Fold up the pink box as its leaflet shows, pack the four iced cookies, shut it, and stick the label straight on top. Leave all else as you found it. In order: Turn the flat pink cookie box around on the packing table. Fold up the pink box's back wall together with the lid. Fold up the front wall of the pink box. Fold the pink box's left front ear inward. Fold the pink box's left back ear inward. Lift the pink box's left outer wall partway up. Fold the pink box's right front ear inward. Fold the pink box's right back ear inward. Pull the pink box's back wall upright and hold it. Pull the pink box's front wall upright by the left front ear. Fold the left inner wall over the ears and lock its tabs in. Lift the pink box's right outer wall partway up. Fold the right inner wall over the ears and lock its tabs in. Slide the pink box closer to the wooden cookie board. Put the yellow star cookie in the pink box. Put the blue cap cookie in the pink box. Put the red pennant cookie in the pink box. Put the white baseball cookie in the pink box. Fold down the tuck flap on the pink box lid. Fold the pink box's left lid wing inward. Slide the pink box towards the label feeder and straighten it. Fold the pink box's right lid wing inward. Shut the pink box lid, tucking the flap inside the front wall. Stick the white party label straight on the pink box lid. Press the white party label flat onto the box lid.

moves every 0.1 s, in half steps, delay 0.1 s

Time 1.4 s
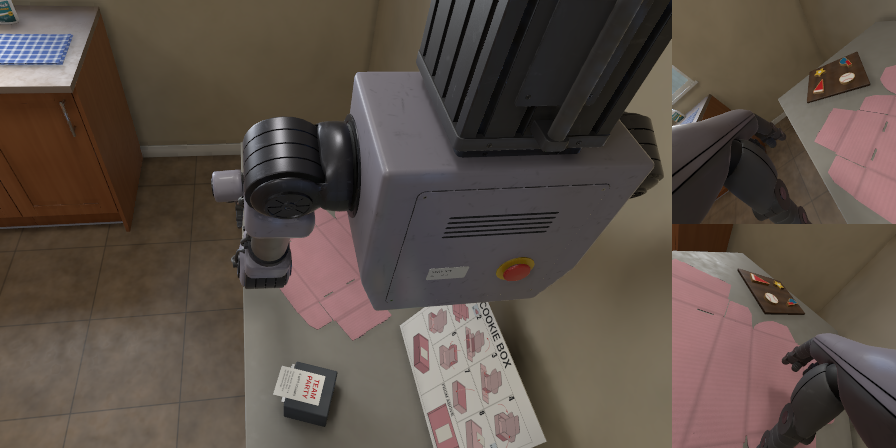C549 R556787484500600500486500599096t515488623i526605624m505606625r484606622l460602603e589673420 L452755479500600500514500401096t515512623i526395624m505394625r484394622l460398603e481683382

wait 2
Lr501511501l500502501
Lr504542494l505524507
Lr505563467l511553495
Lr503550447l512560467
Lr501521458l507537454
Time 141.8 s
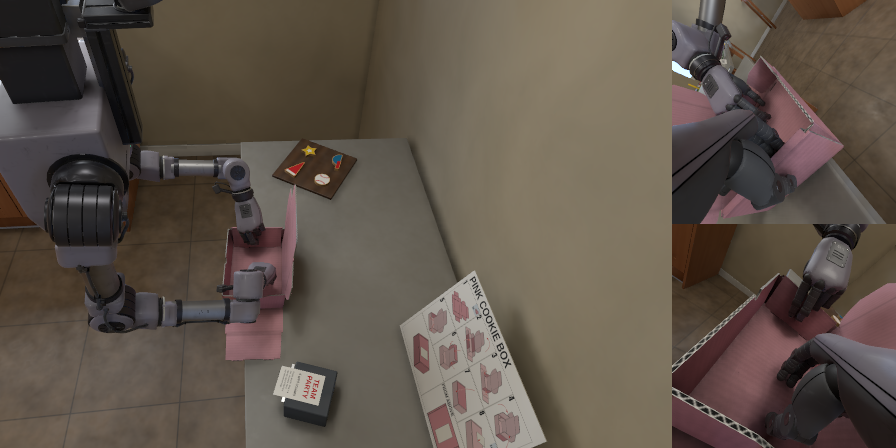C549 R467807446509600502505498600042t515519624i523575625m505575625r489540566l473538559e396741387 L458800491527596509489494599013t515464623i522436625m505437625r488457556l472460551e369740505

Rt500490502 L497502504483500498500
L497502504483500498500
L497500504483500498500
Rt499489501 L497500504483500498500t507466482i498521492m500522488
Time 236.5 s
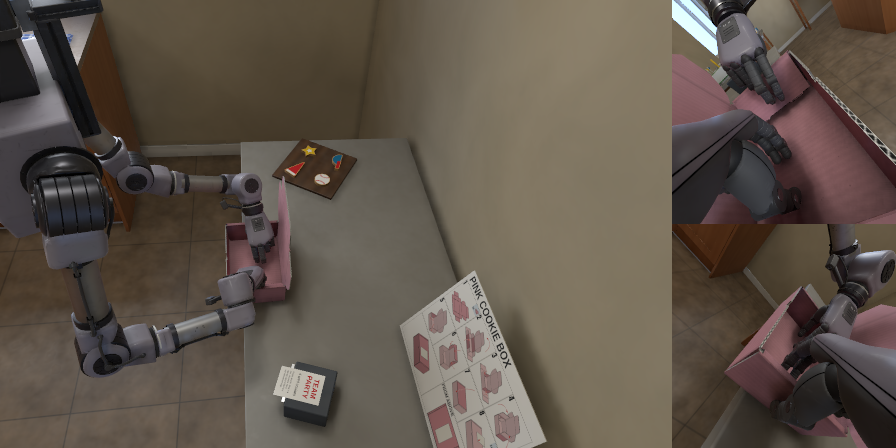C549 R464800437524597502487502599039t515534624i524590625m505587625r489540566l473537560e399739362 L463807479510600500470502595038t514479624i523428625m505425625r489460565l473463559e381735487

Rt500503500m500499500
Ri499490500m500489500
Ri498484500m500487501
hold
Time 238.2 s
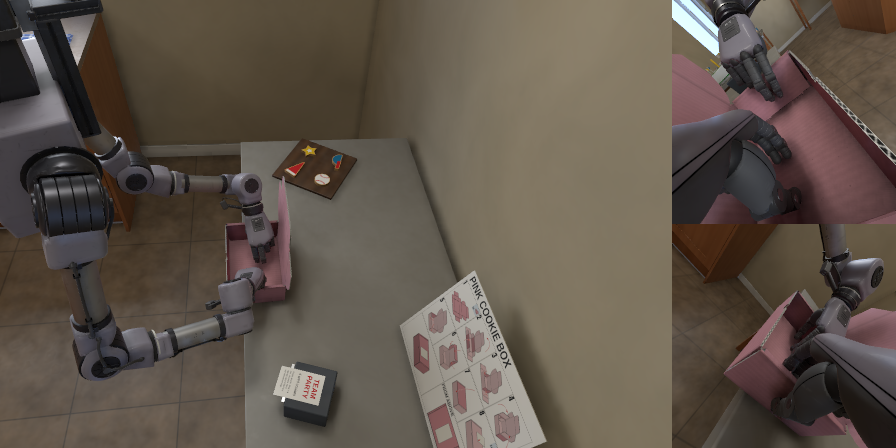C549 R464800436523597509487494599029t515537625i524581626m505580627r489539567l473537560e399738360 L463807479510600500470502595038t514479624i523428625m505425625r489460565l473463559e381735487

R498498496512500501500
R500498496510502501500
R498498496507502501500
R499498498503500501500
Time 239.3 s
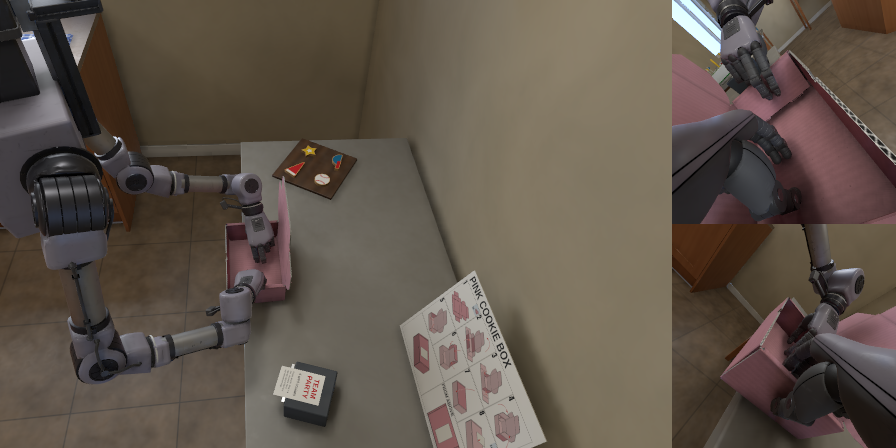C549 R464799436522596518487484598030t515536625i524581626m505580627r489539567l473537560e398738358 L463807479510600501470502595038t514480624i523428625m505425625r489460565l473463559e381735487

R497500499
hold
hold
R498502501492500498500t502516494i499492499m500489497r500501498l500500499
R497504504483500498500t504531485i499484497m500481493r500500497l500500497
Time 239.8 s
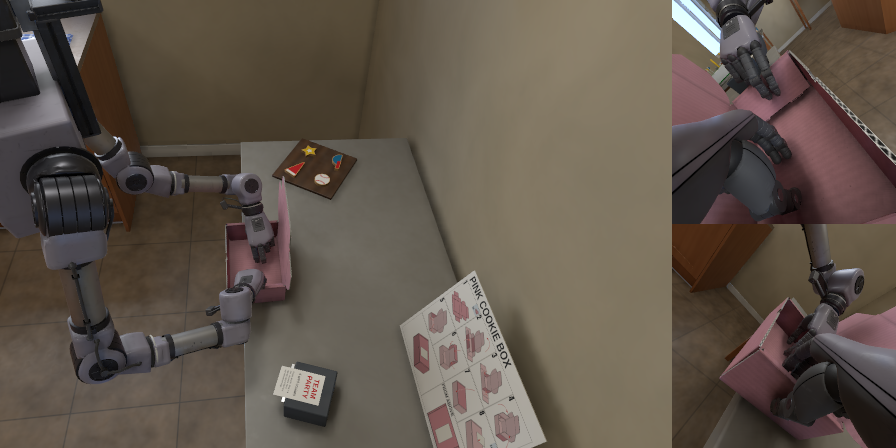C549 R464799437522596518487484598030t515536625i524581626m505580627r489539567l473537560e398738358 L463807479510600501470502595038t514480624i523428625m505425625r489460565l473463559e381735487

R497504506480500497500t506542475i498478495m500476491r500500497
R496502509480500497500i499484497m500483494r500500497l500500497
R495502512480500497500t507540476i499487497m500485495r500500497l500500498
R495504512479500500500r500500497l500500498
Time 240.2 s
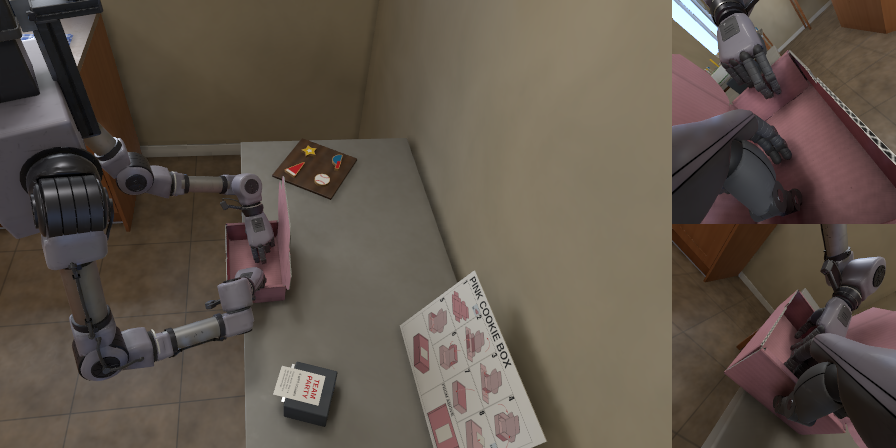C549 R464800436524597505487498599015t514540623i523571624m505570623r489540563l473537556e398739361 L463807479510600501470502595039t514481624i523429625m505425625r489460565l473463559e381735487

R497506511478500498500t507541475m500486496r500500497l500500498
R497510511478500498500t508542474r500500497l500501498
R495512512478500498500t507541475i499490498m500487497r500501497l500501498
R497512511478500498500i499487497m500485495l500501498
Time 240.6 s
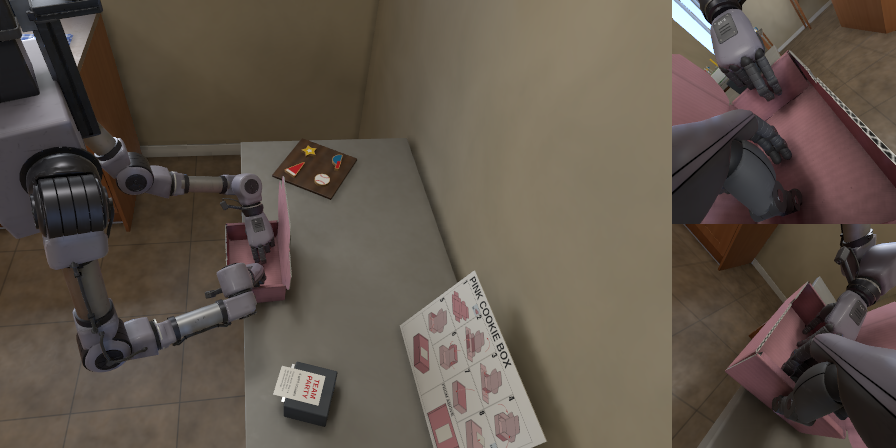C549 R464800437526596491487513598016t515538624i523569624m505569622r489540559l473538554e398740367 L463807479510600501470502595039t514481624i523429625m505425625r489460565l473463559e381735487

hold
R496512505m500486496r500501499l500501499
R496512502496500500500
hold
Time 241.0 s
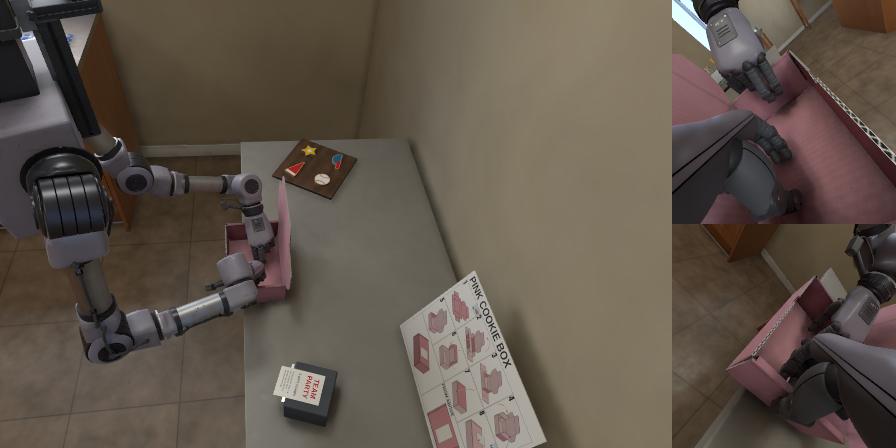C549 R464800438527595484487521597017t515536625i522567623m505567622r488541557l472539552e398741371 L463807479510600501470502595039t514481624i523429625m505425625r489460565l473463559e381735487

Rt507545474i499489498r500501499l500501499
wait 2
R496510502500500500500
R496510500505500502500
R497508499508500502500
R497506499510500501500
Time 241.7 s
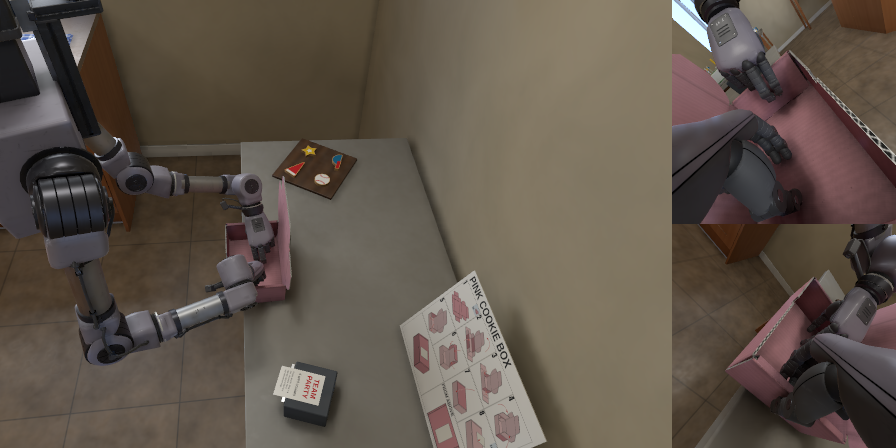C549 R464800438527595486487517598017t515536625i522567624m505567622r488542556l472540551e398741369 L463807479510600501470502595039t514481624i523429625m505425625r489460565l473463559e381735487

R497504499510500501500
R497502499511500503500
R497500499513500502500t507542475i499487496m500485494r500501500
R497500499513500502500
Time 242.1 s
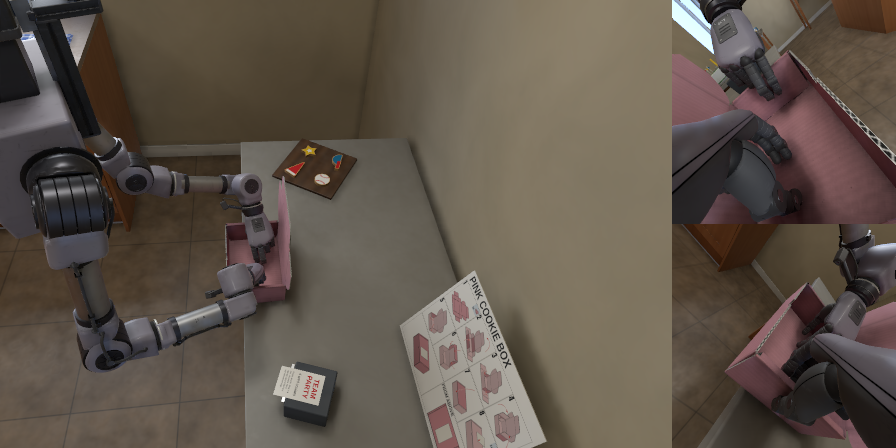C549 R464800437525597495487509599016t515538625i522569624m505568623r488542556l472540551e399740365 L463807479510600501470502595039t514481624i523429625m505425625r489460565l473463559e381735487

R498498501513500502500
R496496502513500502500
Rt507538477m500485493
R498494505
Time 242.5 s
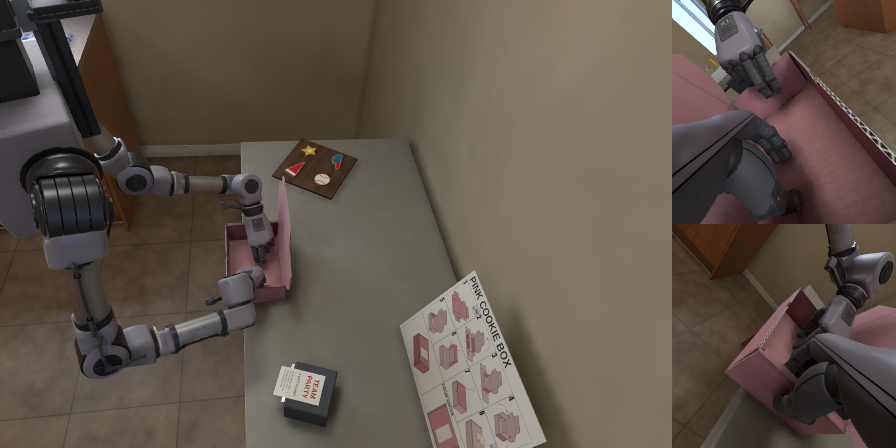C549 R464800436524597503487500599011t514541624i522567624m505567623r488543556l472540551e399739362 L463807479510600501470502595039t514481624i523429625m505425625r489460565l473463559e381735487

hold
Rt507535479m500488495
hold
R499494510504502503500t506531482i500495498m500491496
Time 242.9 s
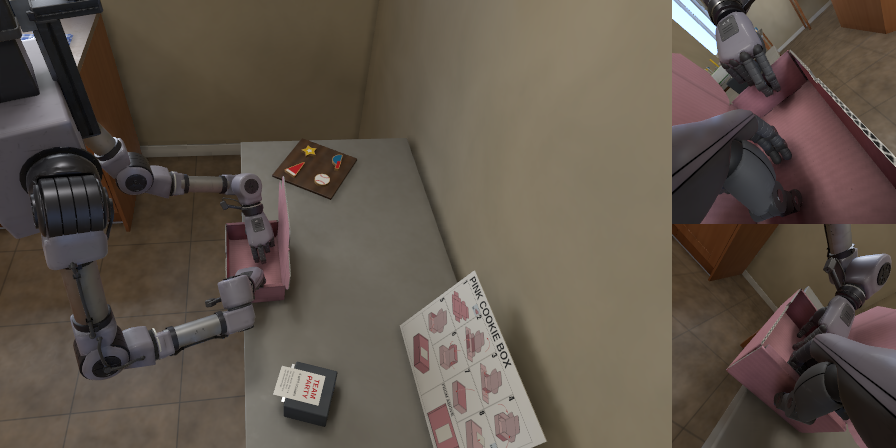C549 R464800436524597503486500599005t515544623i522563623m505563622r488543556l472540551e399739361 L463807479510600501470502595039t514482624i523430625m505425625r489460565l473463559e381735487

R501496506506500515500t505526487i500499500m500494498
R505498504509500529500t504522489i500501500m500496498
R508498502509500534500t504519491i500502500m500497498
R507502501508500532500t503518492i500503501m500498499
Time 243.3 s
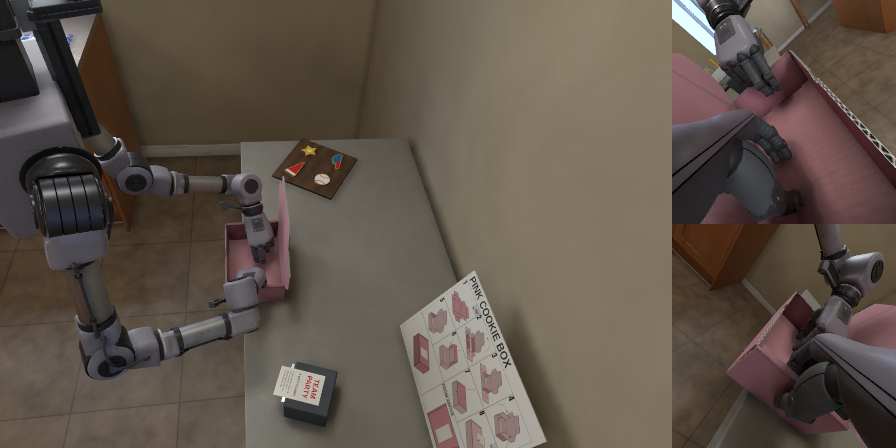C549 R464800436514599506486496599005t515543623i522563623m505563622r488544556l472540551e403739361 L463807479510600501470502595039t513481624i523430625m505425625r489460565l473463559e381735487

R504510500507500521500t503517493i500504501m500499499
R500516500t502516493i500504501m500500499
R500522500500502504500t502516493m500501500
R500526500t502517492m500503501
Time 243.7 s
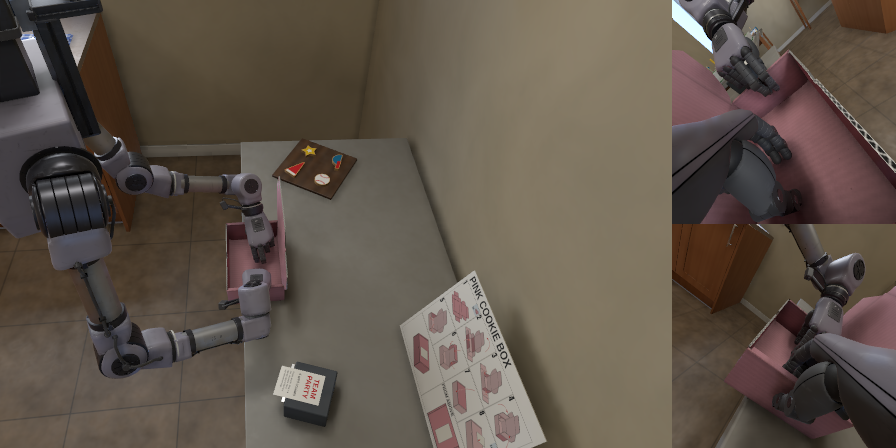C549 R464799436501599511486489598009t515541624i522567624m505563621r488544556l472540551e408739362 L463807479510600501470502595039t513481624i523429625m505425625r489460565l473463559e381735487

R500532500t502517493
R499534498i500501500m500502501
R499536498
Rt501517493
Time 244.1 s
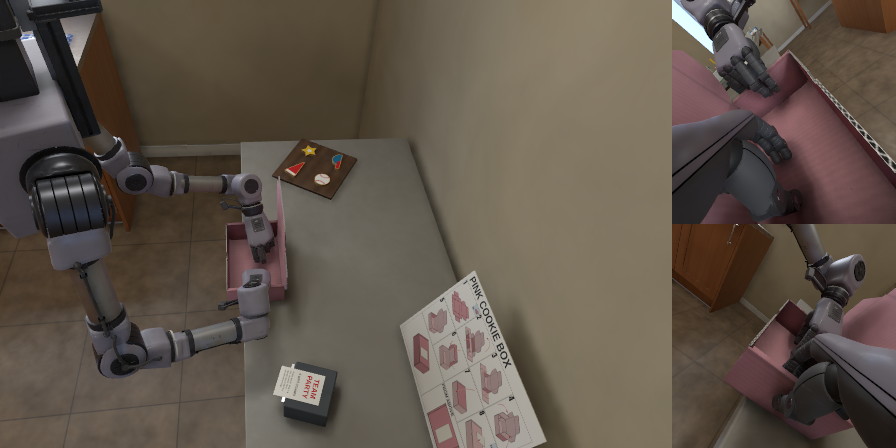C549 R464800436502599512485489598012t516541624i522569624m505566623r488544556l472540551e407739362 L463807479510600501470502595039t514481624i523430625m505425625r489460565l473463559e381735487

hold
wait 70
Rt501511496m500501501r500499501l500500501
Rt500497499i500501501m500502502r500497504l500499504
Rt499486500m500503502r500498506l501498508
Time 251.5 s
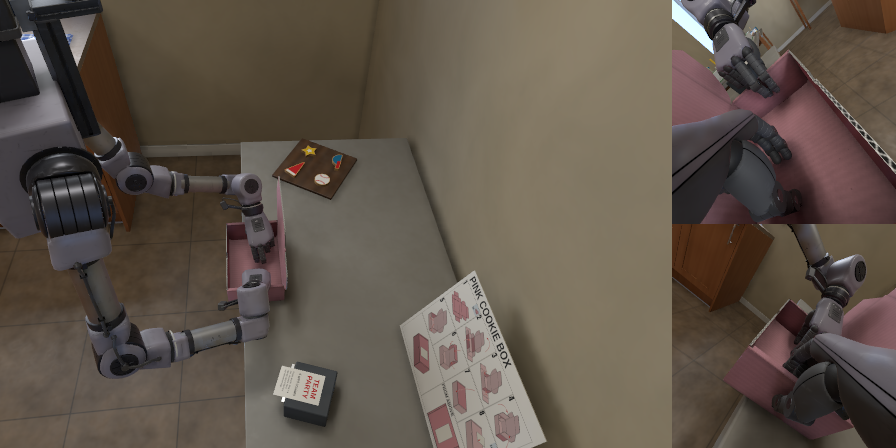C549 R464800436503599512485489598013t516540624i523569624m505567623r488543555l472540551e407739362 L463807479510600501470502595039t514481624i523430625m505425625r489460565l473463559e381735487

Rt499484501i500500501m500503502r500497510
Rt499485501m500502501r500498511
R494532489t500494500r500499512l500499502
R493524490t500499500r500500512
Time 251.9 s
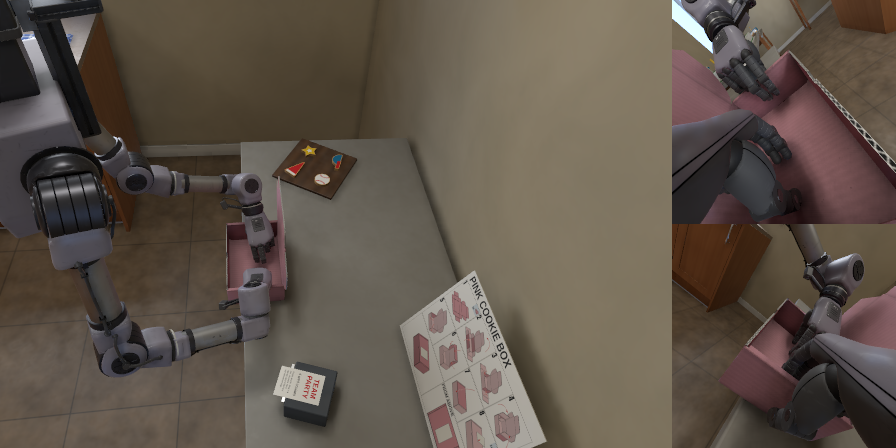C549 R465800437503599513486488598032t515523624i523570625m505570626r489540558l473538559e408739363 L463807479509600501470502595039t514481624i523429625m505425625r489460565l473463559e381735487

R492516493491502509500r500501511
R492506498r500502510
R490498503493500508500r500502508
R491490505494500506500r500502507
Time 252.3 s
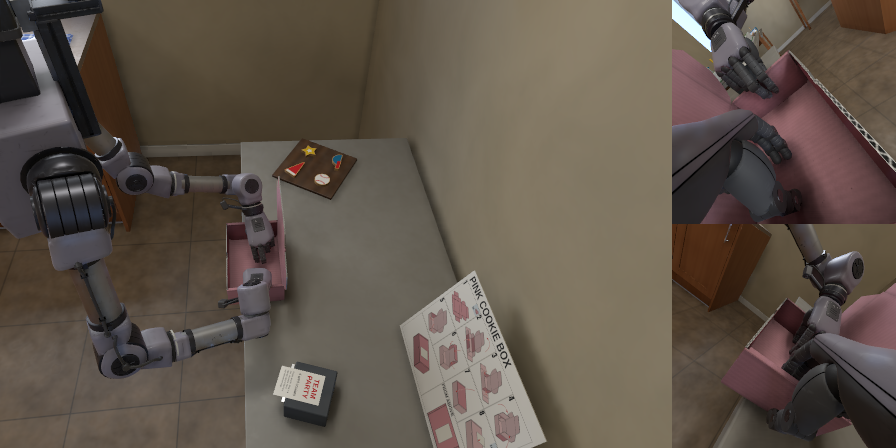C549 R464799437501599510488490599032t515523624i523570625m505570626r489540567l473537560e408739362 L463807479509600501470502595039t514481624i523429625m505425625r489460565l473463559e381736487

R493484504495500503500
R496486500496500502500r500500498
Rr500499495
Rr500499494
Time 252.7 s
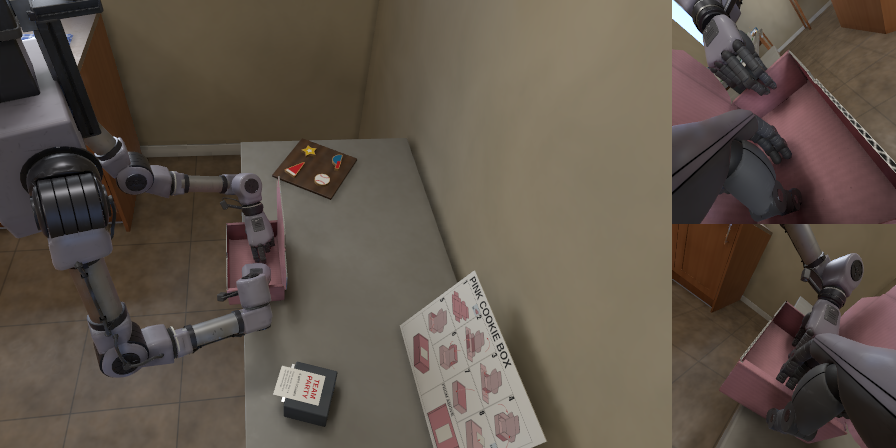C549 R463796438500600507488493599032t515523624i523570625m505570626r489541571l473537560e408739363 L463807479510600501470502595039t514480624i523429625m505425625r489460565l473463559e381735487

hold
hold
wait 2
R496504497
hold
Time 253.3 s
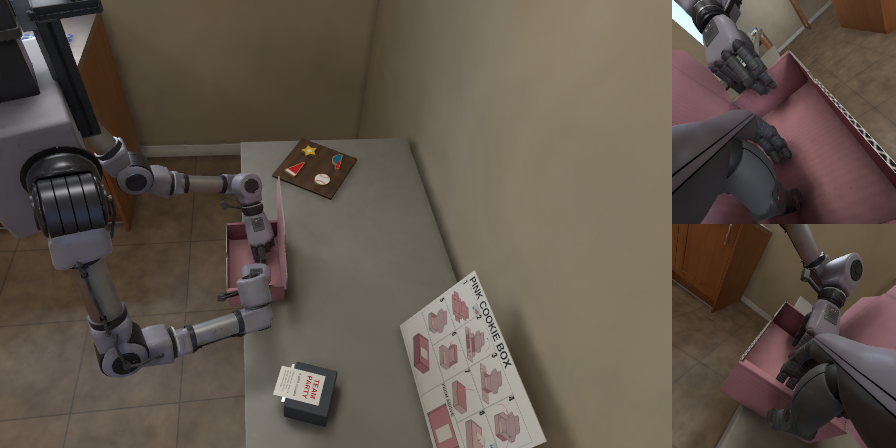C549 R463796438499600507488493599032t515523624i523570625m505570626r489540566l473537560e408739363 L463807479510600501470502595039t514480624i523429625m505425625r489460565l473463559e381735487

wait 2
L494506497t501496500i500499500m500503500
L497486499498502501500t502490499i500502499m500506499r500500499l500500499
L500456504t502484498i500506499m500508499r500500497l500500498
L502428512t502483496i499508499m500508498l500500497
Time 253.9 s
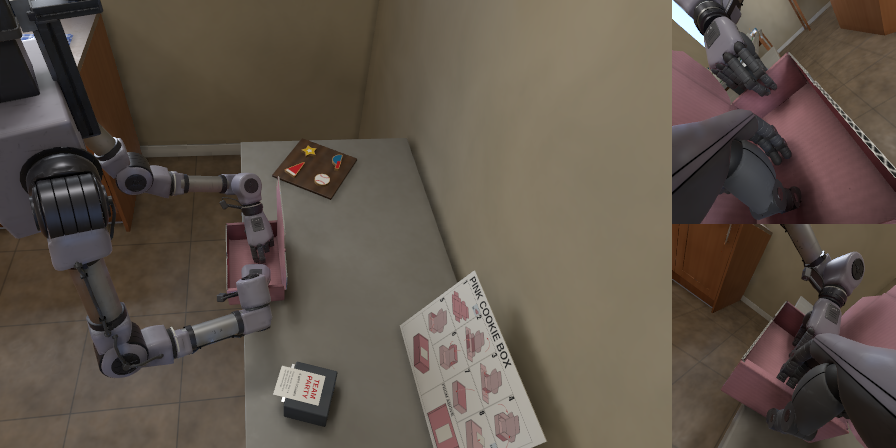C549 R463796437499600507488493599032t515523624i523570625m505570626r489540566l473537560e408739363 L462806479509600501470502595034t515477624i523428625m505428625r489460565l473463559e381736487

L497418520498502501500t500505501i500498501m500499501r500500503l500500502
L489422526496504502500i500497501
L478446544494508506500r500500503
L470472557493512508500
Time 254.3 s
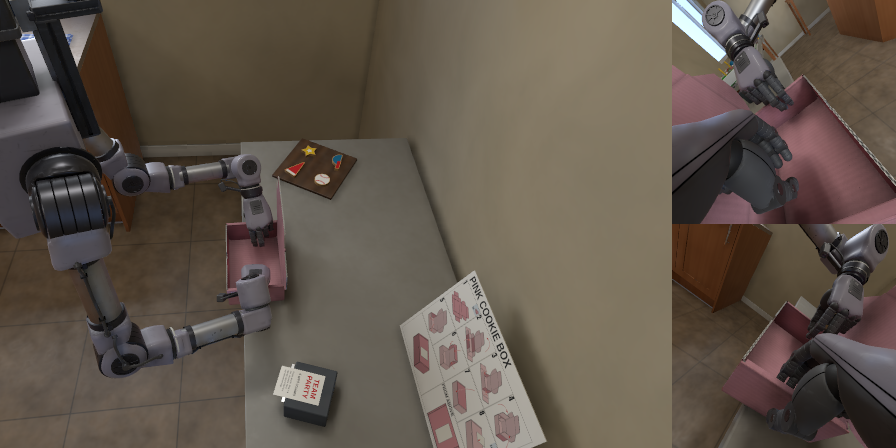C549 R463796437499600507488493599032t515523624i523570625m505570626r489540566l473537560e408739363 L462789483509600499472503596026t516472623i522431625m505431625r489460565l473463559e379736487

L468496563494512510500
R500502500 L471518555494512510500
L480544534
L492558514
